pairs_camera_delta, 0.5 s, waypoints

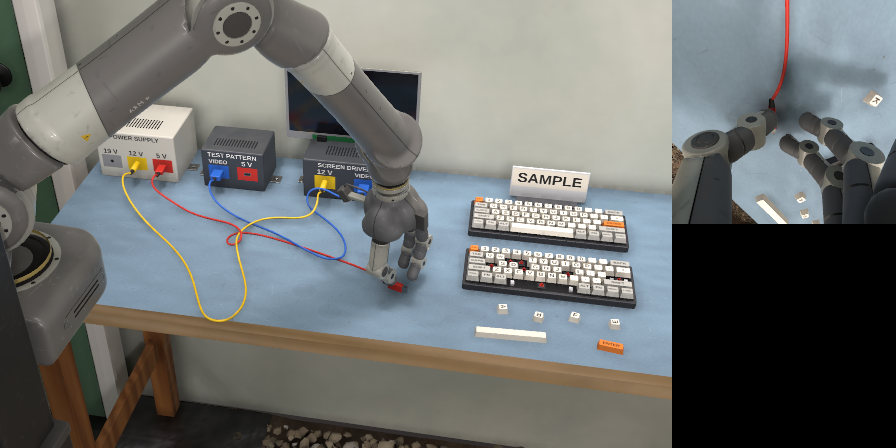R 104 76 1542, 8 74 67, 56 -59 58, 22, tips 0 -19 176, 30 121 160, 0 27 178, -30 6 175. Camera 1822, 0 -81 -58

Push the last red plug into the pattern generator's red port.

position x=-6 y=+11 z=-5 rotation rx=-2.2 ry=-1.1 rz=+1.6 grip=-1 thumb thumb_x=+0 thumb_y=+1 thumb_z=+0 index index_x=+0 index_y=+0 index_z=+0 middle middle_x=+0 middle_y=+0 middle_z=+0 ring ring_x=+0 ring_y=+0 ring_z=+0
